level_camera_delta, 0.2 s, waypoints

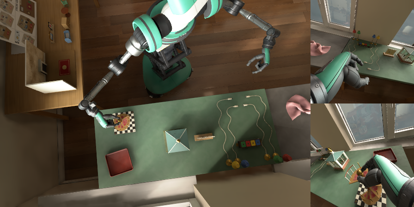R -235 1090 91, 82 56 10, 13 -1 -99, 4, tips 15 34 124, 15 61 126, 6 45 63, -10 42 56, -22 42 51. L 608 1055 421, -64 67 -38, -52 0 86, 28, tips 15 -17 124, 15 -76 125, 6 -43 74, -10 -41 66, -21 -40 59. Base. Camera 2022, 0 98 18, 100 0 0

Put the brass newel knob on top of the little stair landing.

R500501500500512500496t502515495i502483494m500500500r500500500l501499501 L500500500500500500501i500500500m500500500r500500500l500500500 B500500500
